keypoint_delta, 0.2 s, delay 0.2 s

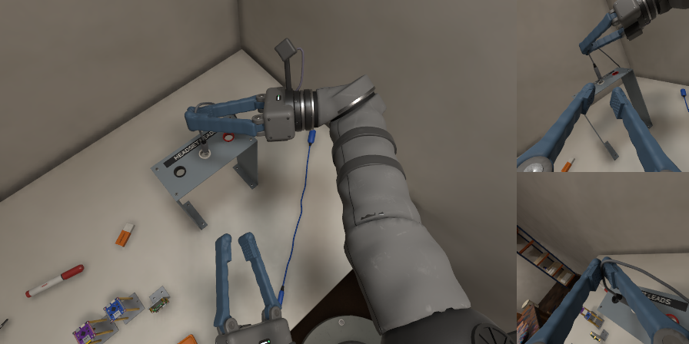R -106 409 269, -99 14 1, 7 48 88, 0. L -37 470 76, -22 3 98, 81 56 17, 25. Camera 785, 0 92 39, 100 0 0

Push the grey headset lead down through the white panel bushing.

R496499495500500501500499501 L500500500
